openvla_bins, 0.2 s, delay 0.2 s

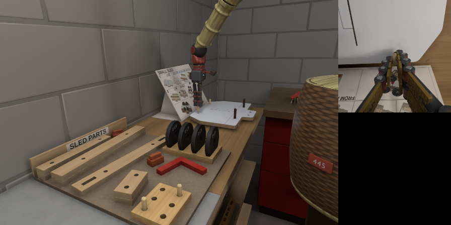R 161 -55 1195, 3 95 30, -48 28 -83, 9. Base. Camera 390, -3 -96 -29

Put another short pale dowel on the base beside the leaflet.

127 131 129 128 128 128 0 128 128 128
